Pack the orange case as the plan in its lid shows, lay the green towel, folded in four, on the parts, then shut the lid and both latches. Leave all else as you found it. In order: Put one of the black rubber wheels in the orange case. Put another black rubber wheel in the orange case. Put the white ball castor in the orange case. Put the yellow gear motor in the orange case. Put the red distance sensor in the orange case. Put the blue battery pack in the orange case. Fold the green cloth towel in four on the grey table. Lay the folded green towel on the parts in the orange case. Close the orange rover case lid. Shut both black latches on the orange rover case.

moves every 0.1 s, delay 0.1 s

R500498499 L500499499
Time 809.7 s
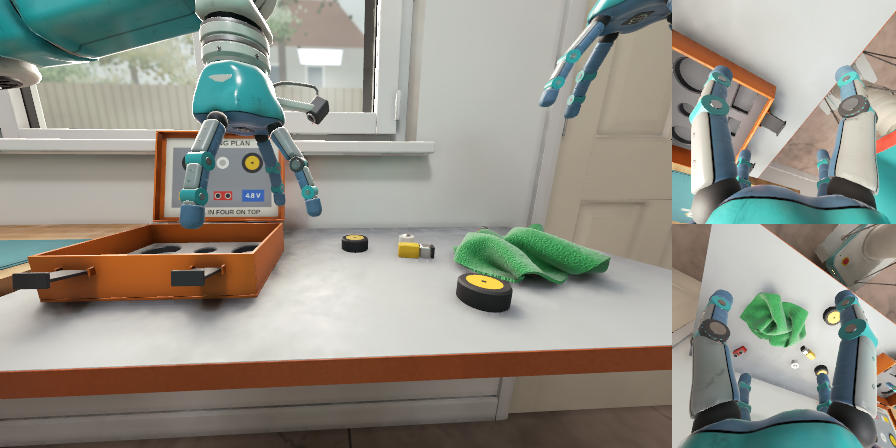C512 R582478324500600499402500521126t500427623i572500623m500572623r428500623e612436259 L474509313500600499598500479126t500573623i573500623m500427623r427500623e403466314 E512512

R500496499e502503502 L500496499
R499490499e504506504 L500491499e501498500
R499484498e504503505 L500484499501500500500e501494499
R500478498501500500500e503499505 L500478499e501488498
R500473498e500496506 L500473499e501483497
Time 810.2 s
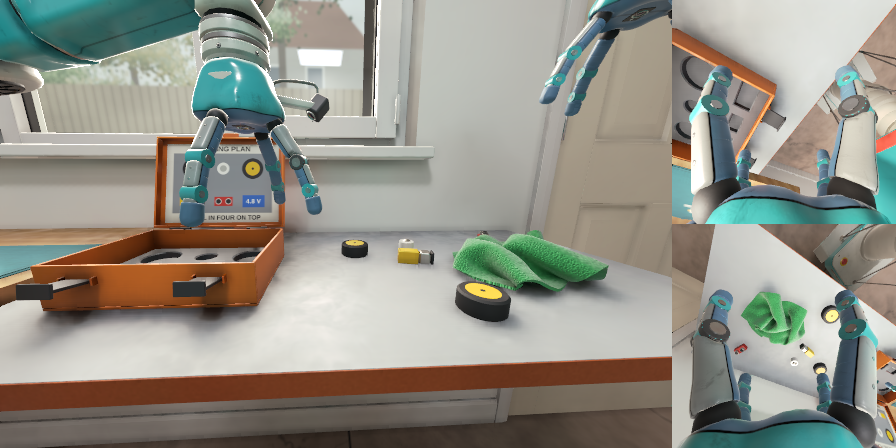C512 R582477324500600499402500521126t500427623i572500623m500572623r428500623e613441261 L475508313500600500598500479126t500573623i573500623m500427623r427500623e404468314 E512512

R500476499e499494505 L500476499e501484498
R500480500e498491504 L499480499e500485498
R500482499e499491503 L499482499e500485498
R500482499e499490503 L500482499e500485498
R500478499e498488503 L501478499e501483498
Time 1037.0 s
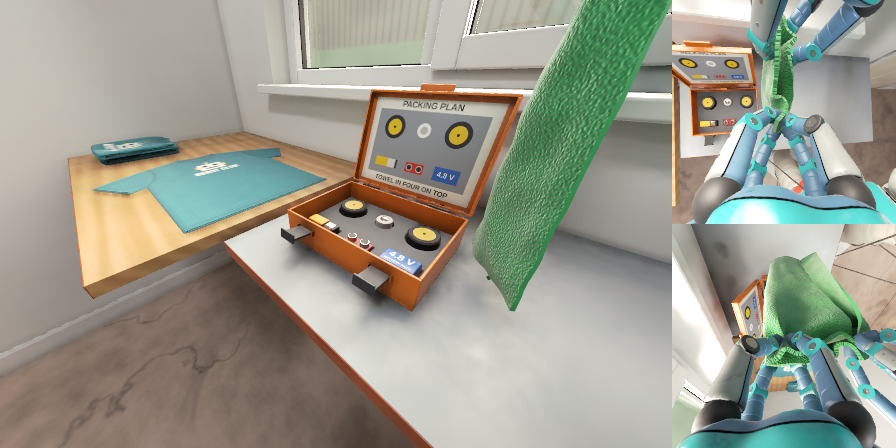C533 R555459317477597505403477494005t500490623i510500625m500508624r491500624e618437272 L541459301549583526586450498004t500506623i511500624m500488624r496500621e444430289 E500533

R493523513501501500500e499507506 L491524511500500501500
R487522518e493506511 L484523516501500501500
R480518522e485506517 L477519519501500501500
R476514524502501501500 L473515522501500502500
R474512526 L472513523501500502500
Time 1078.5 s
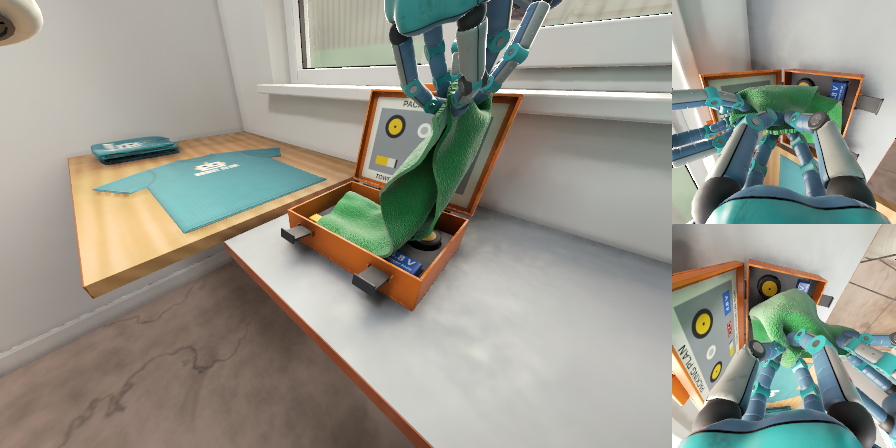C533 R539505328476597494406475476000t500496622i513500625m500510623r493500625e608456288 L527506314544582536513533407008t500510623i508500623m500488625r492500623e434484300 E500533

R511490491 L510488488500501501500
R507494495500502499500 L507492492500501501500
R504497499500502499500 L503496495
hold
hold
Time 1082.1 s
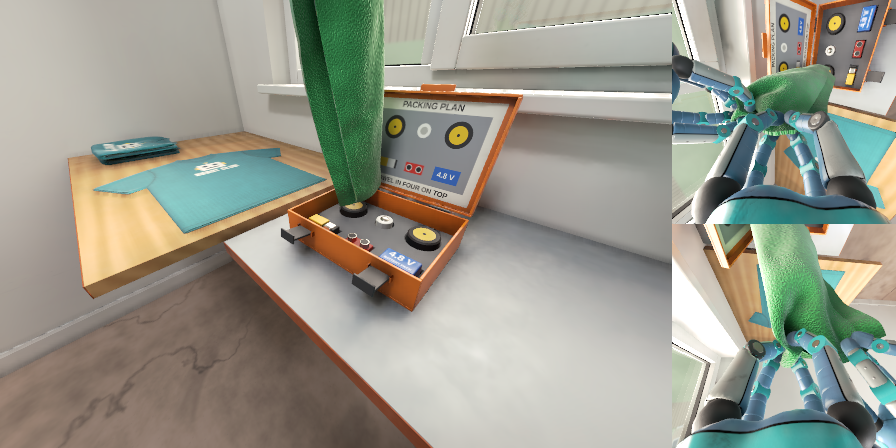C533 R503461362458586530409461484000t500496623i513500624m500510623r494500624e571440294 L490462348546582535513533406008t500510623i508500623m500488625r492500623e416460299 E500533

R484496518506504504500 L482493515
R487497515506504503500 L484493513500501499500
R487497514505504503500 L485494512
R488498514505503503500 L486495511
R488498514504503502500 L487495511
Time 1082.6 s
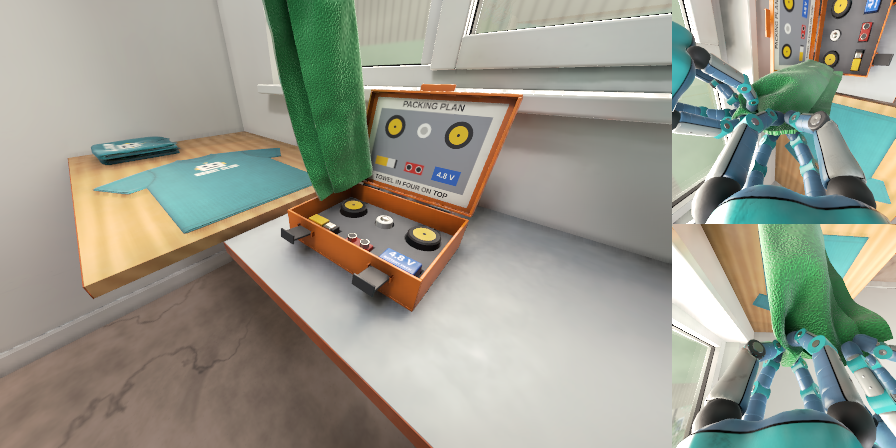C533 R494460370455580540411458484000t500496623i513500624m500510623r494500624e560441295 L481460357547581534514532406008t500510623i508500623m500488625r492500623e414458298 E500533

R490498512503503501500 L488495509
R494499508503502501500 L492496505
hold
hold
hold
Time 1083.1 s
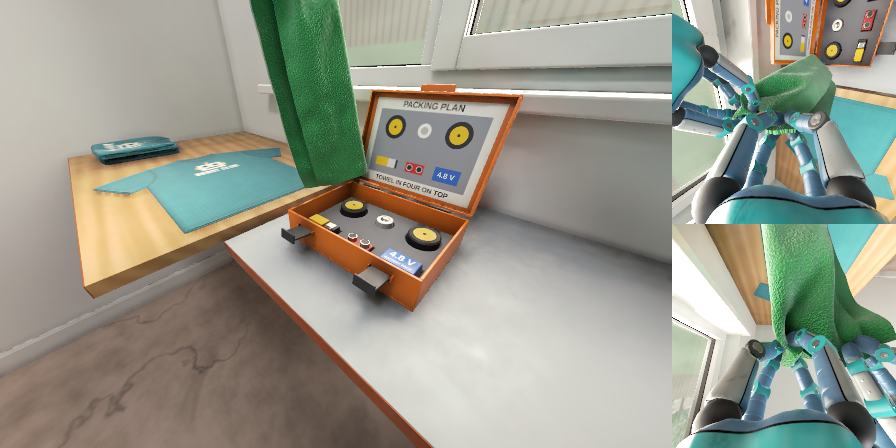C533 R489459374454576545412456484000t500496623i513500624m500510623r494500624e553442294 L476460361547581534514532406008t500510623i508500623m500488625r492500623e413457298 E500533

hold
hold
hold
hold
R502499501 L499497498
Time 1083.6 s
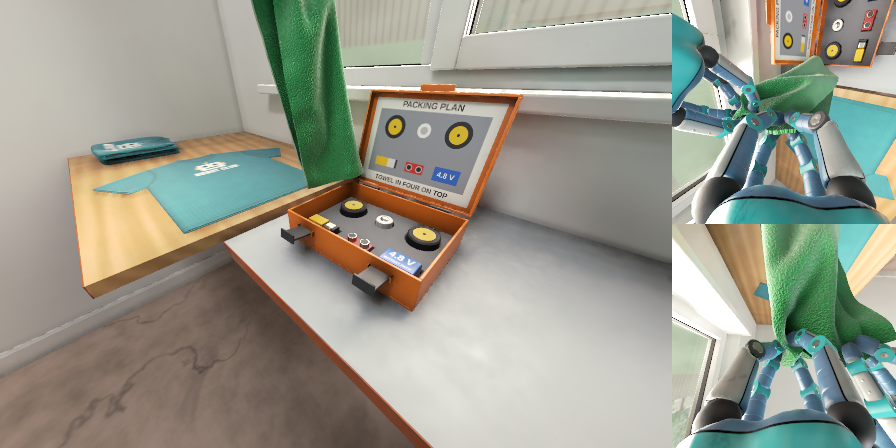C533 R489459374454576545412456484000t500496623i513500624m500510623r494500624e553442294 L476460361547581534514532406008t500510623i508500623m500488625r492500623e413457298 E500533

hold
hold
hold
hold
hold
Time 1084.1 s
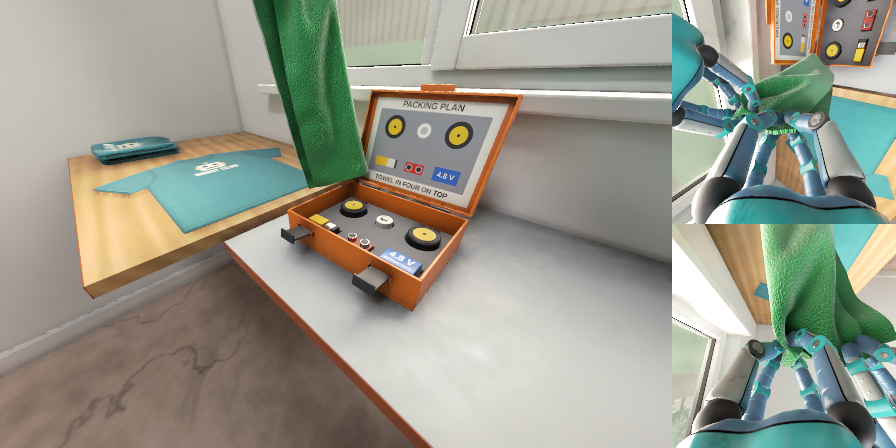C533 R489459374454576545412456484000t500496623i513500624m500510623r494500624e553442294 L476460361547581535514532406008t500510623i508500623m500488625r492500623e413457298 E500533

hold
hold
hold
hold
hold
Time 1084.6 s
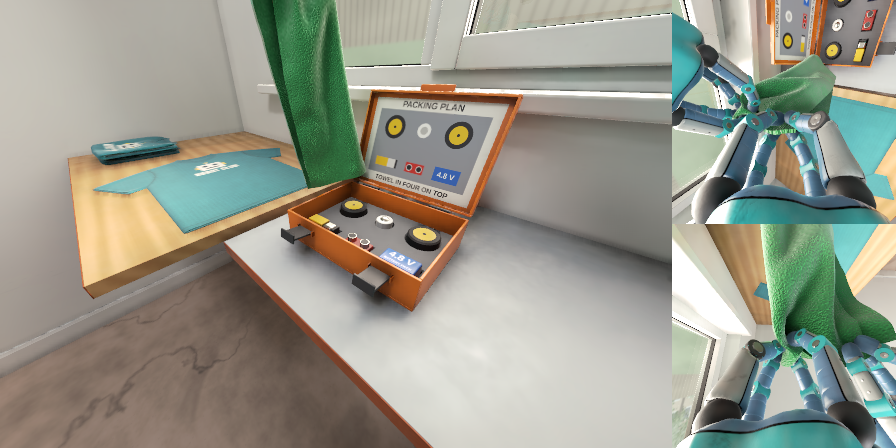C533 R489459374454576545412456484000t500496623i513500624m500510623r494500624e553442294 L476460361547581535514532406008t500510623i508500623m500488625r492500623e413457298 E500533

hold
hold
hold
hold
hold
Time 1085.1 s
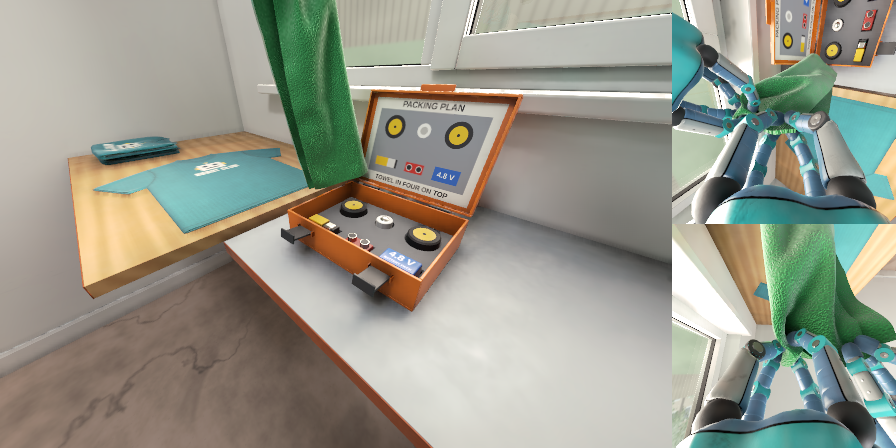C533 R489459374454576545412456484000t500496623i513500624m500510623r494500624e553442294 L476460361547581535514532406008t500510623i508500623m500488625r492500623e413457298 E500533

hold
hold
hold
hold
hold
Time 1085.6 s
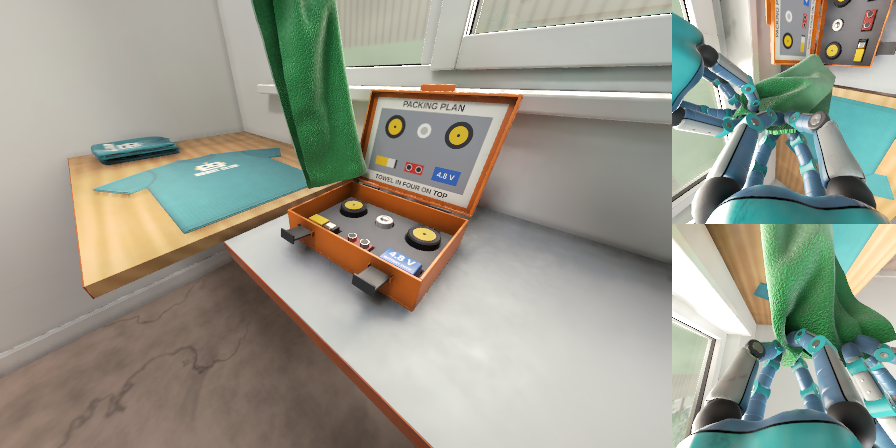C533 R489459374454576545412456484000t500496623i513500624m500510623r494500624e553442294 L476460361547581535514532406008t500510623i508500623m500488625r492500623e413457298 E500533

hold
hold
hold
hold
hold
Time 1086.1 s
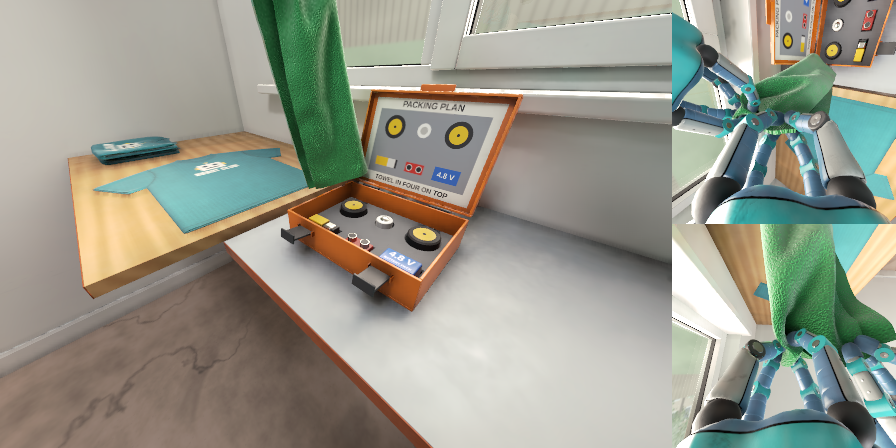C533 R489459374454576545412456484000t500496623i513500624m500510623r494500624e553442294 L476460361547581535514532406008t500510623i508500623m500488625r492500623e413457298 E500533

hold
hold
hold
hold
hold
R499499498 L497495496
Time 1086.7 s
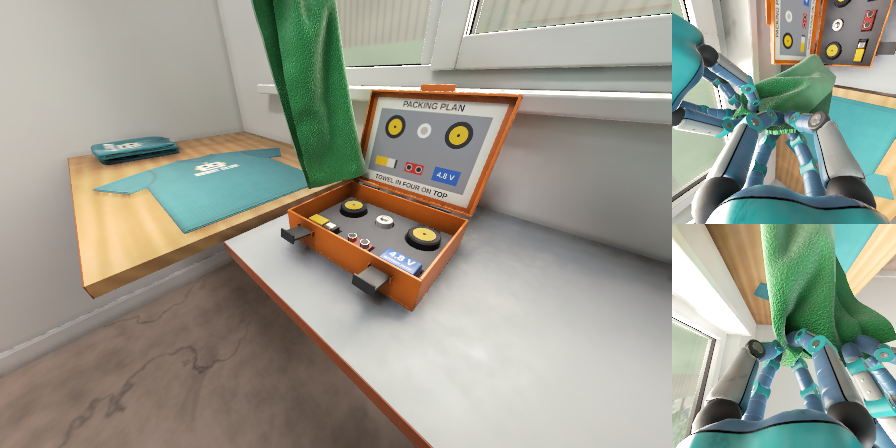C533 R489459374454576545412456484000t500496623i513500624m500510623r494500624e553442294 L476460361547581535514532406008t500510623i508500623m500488625r492500623e413457298 E500533

R495500495 L494493493
R493501493 L492493492
R493501493 L493493492
R495500495e501496499 L495493493
R496500496 L496494495
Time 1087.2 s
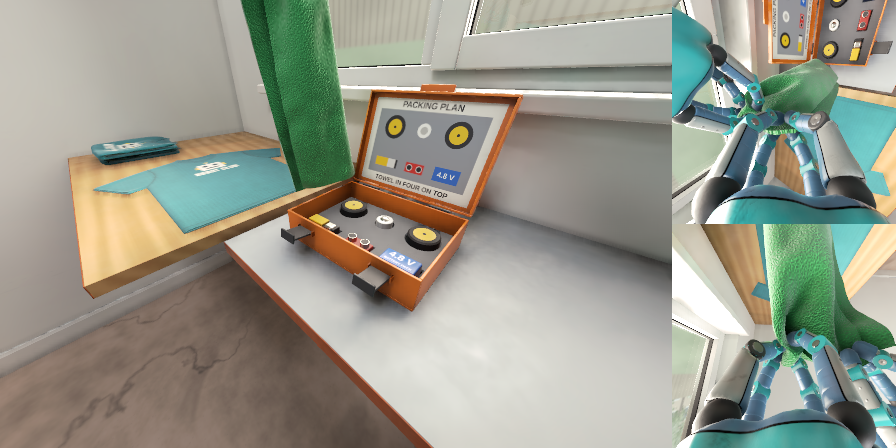C533 R486460371454576545412456484000t500496623i513500624m500510623r494500624e554442294 L474458359547582535513532406008t500510623i508500623m500488625r492500623e410457297 E500533

L497495496
hold
hold
hold
hold
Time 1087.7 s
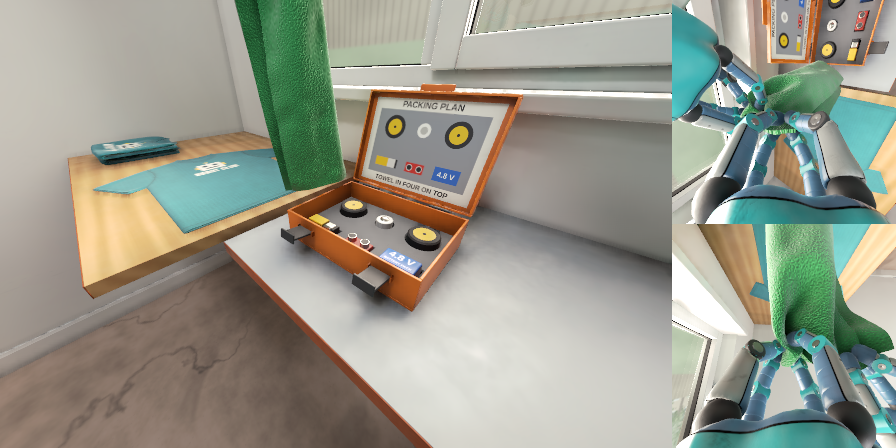C533 R484460370454576545412456484000t500496623i513500624m500510623r494500624e554440294 L472458358547582534514532406008t500510623i508500623m500488625r492500623e409457297 E500533

hold
hold
hold
hold
hold
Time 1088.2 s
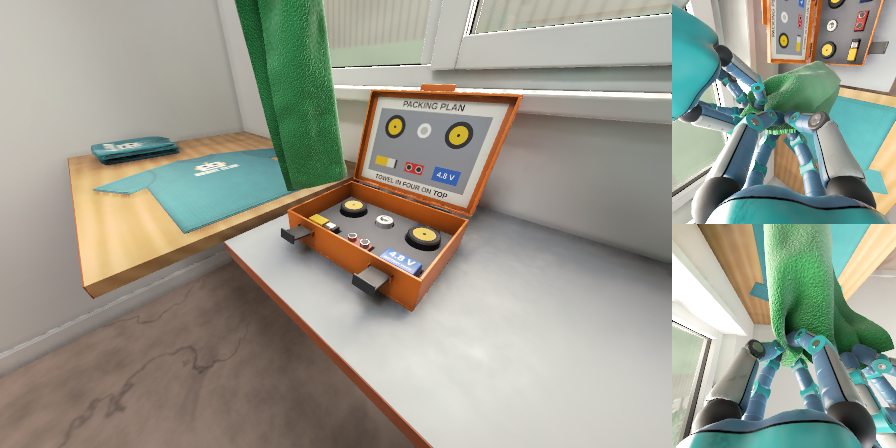C533 R484460370454576545412456484000t500496623i513500624m500510623r494500624e554440294 L472458358547582534514532406008t500510623i508500623m500488625r492500623e409457297 E500533

hold
hold
hold
hold
hold
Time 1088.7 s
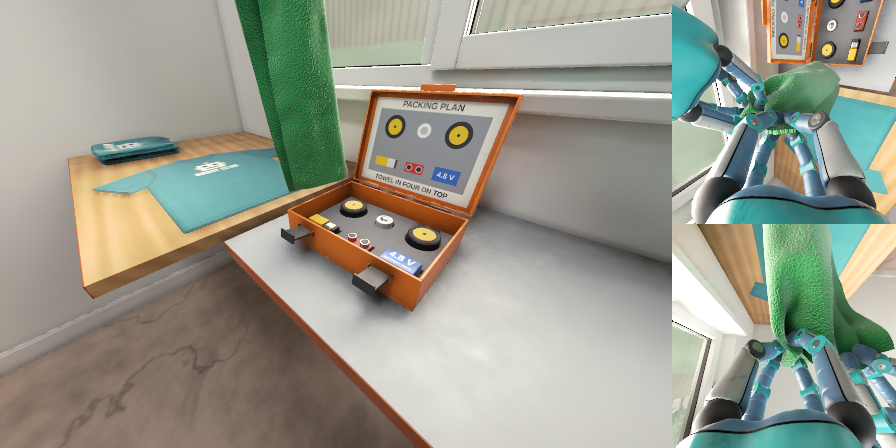C533 R484460370454576545412456484000t500496623i513500624m500510623r494500624e554440294 L472458358547582534514532406008t500510623i508500623m500488625r492500623e409457297 E500533

hold
hold
hold
hold
hold
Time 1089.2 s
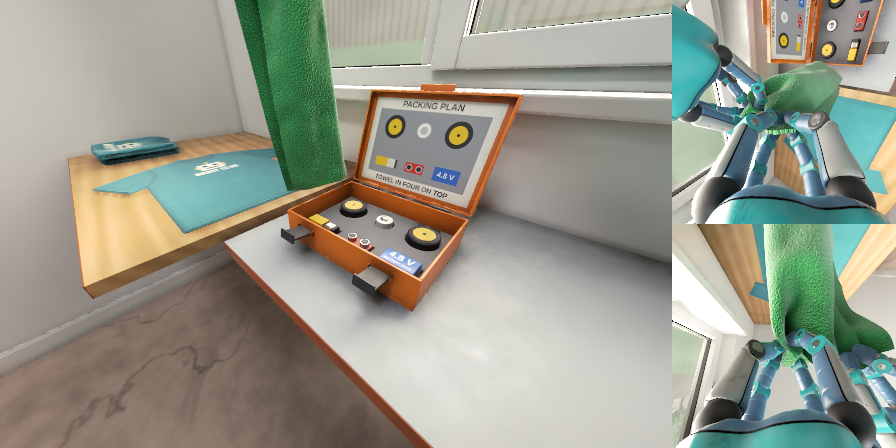C533 R484460370454576545412456484000t500496623i513500624m500510623r494500624e554440294 L472458358547582534514532406008t500510623i508500623m500488625r492500623e409457297 E500533

hold
hold
hold
hold
hold
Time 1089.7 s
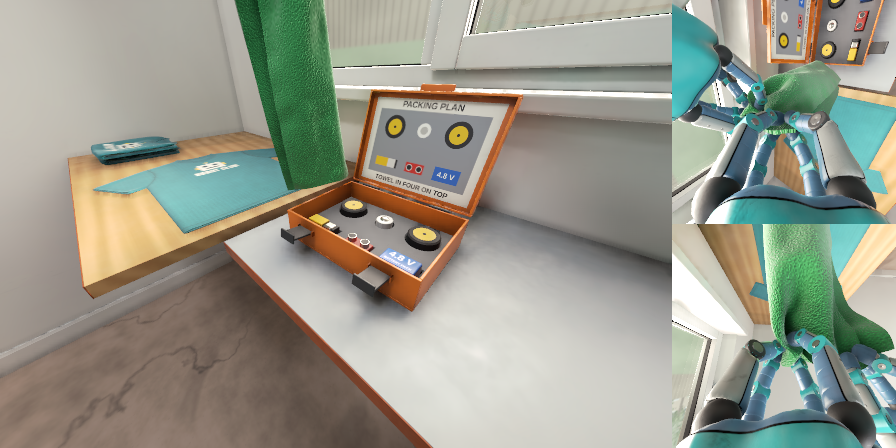C533 R484460370454576545412456484000t500496623i513500624m500510623r494500624e554440294 L472458358547582534514532406008t500510623i508500623m500488625r492500623e409457297 E500533

hold
hold
hold
hold
hold
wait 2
